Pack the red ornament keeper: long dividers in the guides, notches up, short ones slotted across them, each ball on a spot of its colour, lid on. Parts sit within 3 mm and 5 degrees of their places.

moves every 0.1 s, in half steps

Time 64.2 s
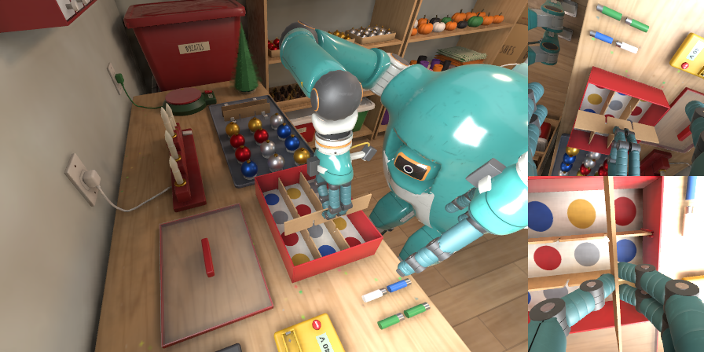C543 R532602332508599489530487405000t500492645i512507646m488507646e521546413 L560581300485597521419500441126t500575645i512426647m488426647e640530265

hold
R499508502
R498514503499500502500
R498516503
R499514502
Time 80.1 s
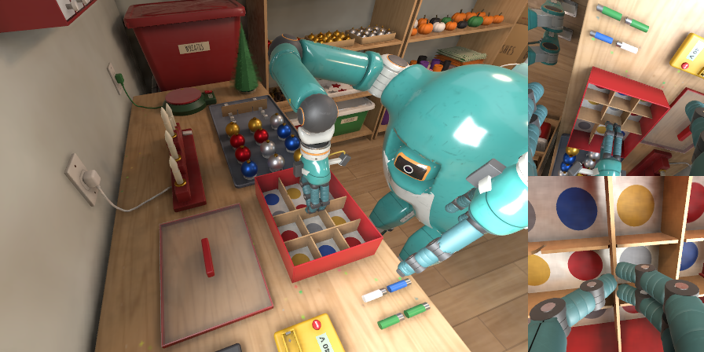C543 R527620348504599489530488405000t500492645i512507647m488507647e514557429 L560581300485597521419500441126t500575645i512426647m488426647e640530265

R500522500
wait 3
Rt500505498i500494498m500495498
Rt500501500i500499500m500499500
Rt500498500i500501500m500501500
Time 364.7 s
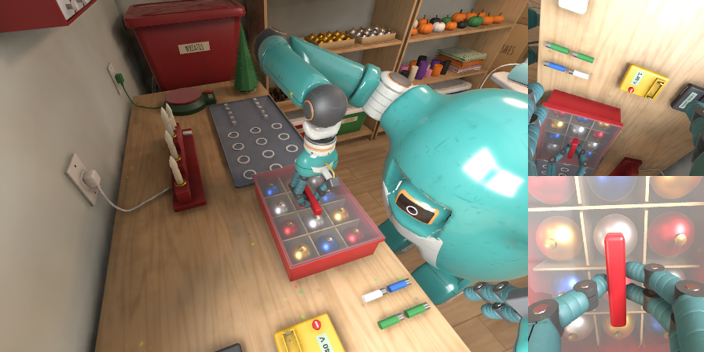C543 R526612348500600501405500469010t500487645i512514646m488514647e505550420 L548581267485597521419500441126t500575645i512426647m488426647e628530232

R500504500
R500502500
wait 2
Rt500512495i500490497m500490496
Rt500509496i500492497m500492497
Rt500507497i500494498m500493498
Rt500506498m500494498
Rt500505498i500495498m500495498
Ri500496499
Rt500504499m500496499
hold
R500498500i500496499
hold
R500500500
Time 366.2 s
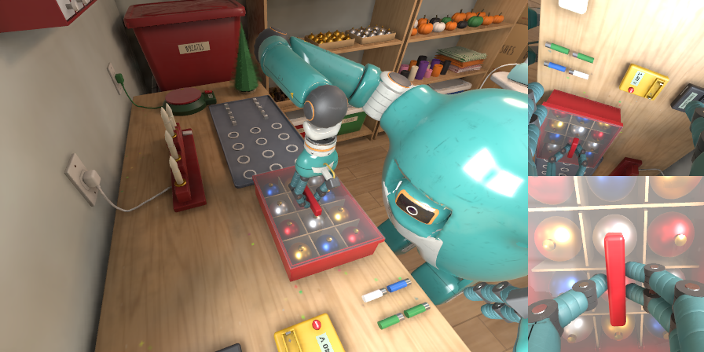C543 R526612348499600500405500469012t500485646i512515647m488515647e505550420 L548581267485597521419500441126t500575645i512426647m488426647e628530232

hold
R500502500t500504499i500497499m500497499
Rt500502499i500499499m500499499
Rt500499500i500501500m500501500
Rt500498500i500502500m500502500
Rt500496500i500503500m500503500
Rt500495500i500504500m500504500
Rt500488500i500510500m500510500
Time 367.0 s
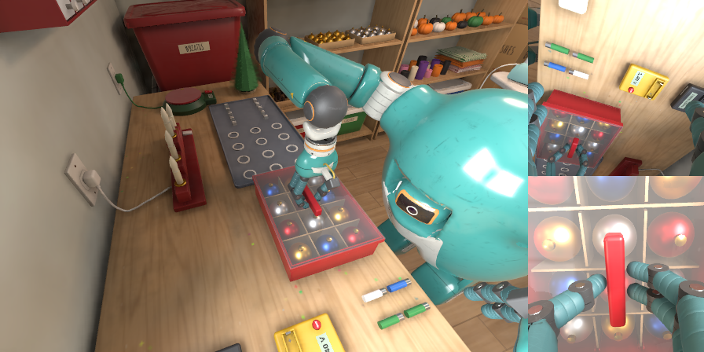C543 R526612348499600500405500469020t500482645i512519647m488519647e505550420 L548581267485597521419500441126t500575645i512426647m488426647e628530232

Rt500484500i500511500m500510500
Rt500485500i500510500m500509500
Rt500490500i500507500m500504500
R500500500m500502500
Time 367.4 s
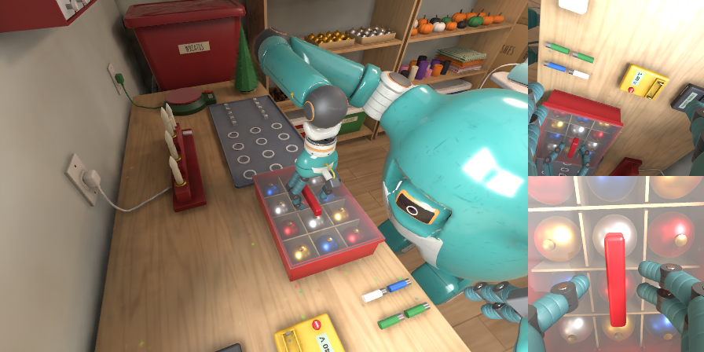C543 R526612348499600500405500469045t500466645i512529647m488527647e505551420 L548581267485597521419500441126t500575645i512426647m488426647e628530232

Ri500500499
Rt500504499i500496499m500498499
hold
Rt500505500
R500492500m500499500
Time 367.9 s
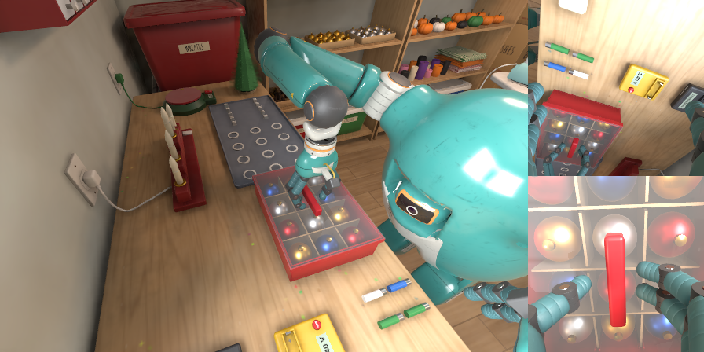C543 R526612348499600500405500469040t500469645i512526646m488526646e505550420 L548581267485597521419500441126t500575645i512426647m488426647e628530232

R502484501t500499501i500501501m500502501
R502472501t500501501i500502501
R500464500t500501500
R502446504m500501500
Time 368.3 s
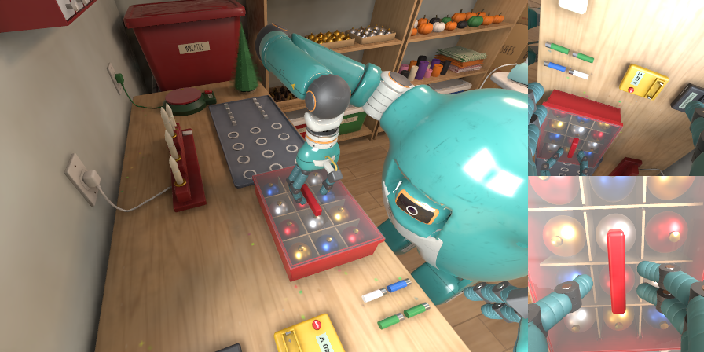C543 R526607348499600500405499469040t500470646i512528647m488527647e506548420 L548581267485597521419500441126t500575645i512426647m488426647e628530232

R507426510
R524426528
R542436551
R551448566
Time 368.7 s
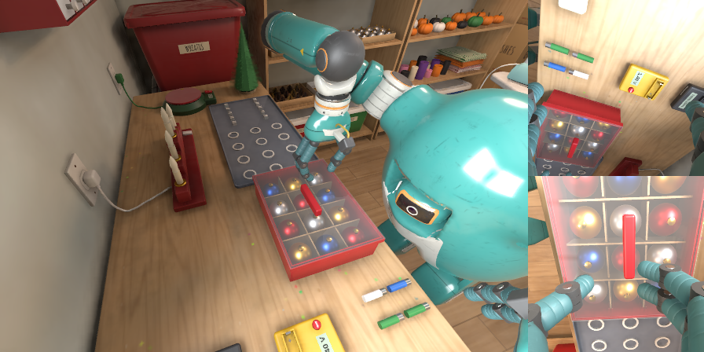C543 R531592354499600500405499469040t500471645i512528647m488528647e510542426 L548581267485597521419500441126t500575645i512426647m488426647e628530232

R555454571e539474562
R554460568e539478562
R551464566e538484556
R540470553
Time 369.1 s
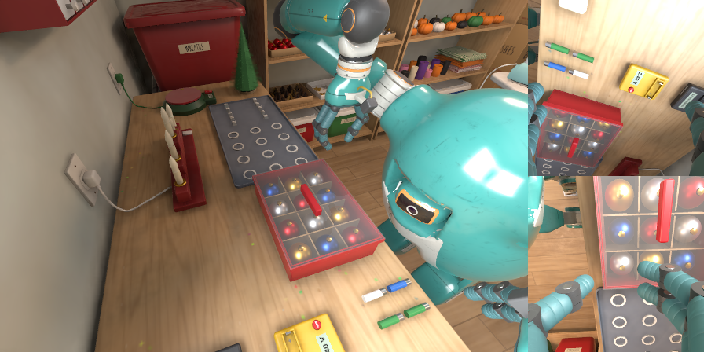C543 R542583369499600500405499469040t500471645i512528647m488528647e519537439 L548580267485597521419500441126t500575645i512426647m488426647e629529232

R528480536
R514490518
R505496506
hold
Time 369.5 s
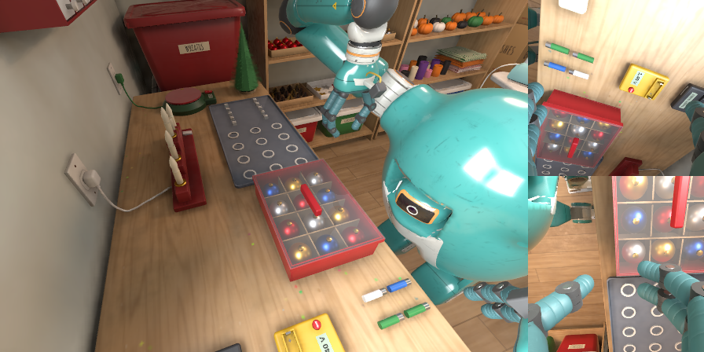C543 R546580374499600500405499469040t500471645i512528647m488528647e522536443 L548581267485597521419500441126t500575645i512426647m488426647e629529232

hold
hold
hold
hold
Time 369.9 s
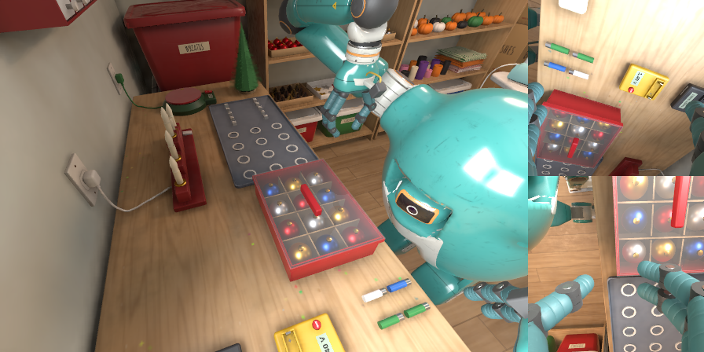C543 R546580374499600501405499469040t500471645i512528647m488528647e522536443 L548581267485597521419500441126t500575645i512426647m488426647e628529232

hold
hold
hold
hold
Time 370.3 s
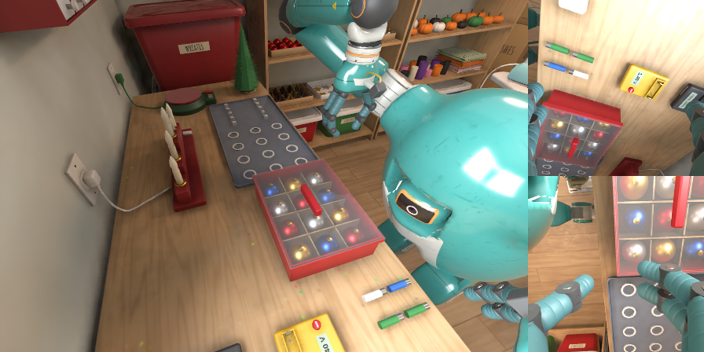C543 R546580374499600501405499469040t500471645i512528647m488528647e522536443 L548581267485597521419500441126t500575645i512426647m488426647e628529232

done
